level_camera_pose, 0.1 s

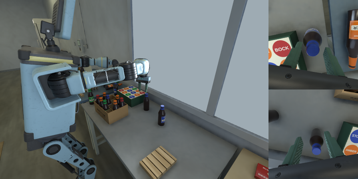R 59 456 960, -4 99 -10, -88 1 47, 47. L -233 510 1338, -9 100 -3, -22 1 97, 47. Base. Camera 1444, -1 42 91, 100 3 0
R515614490496599490412501547047 L442628585491600497478501597047 B500500500

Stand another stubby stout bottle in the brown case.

L442630584491600497478501597047
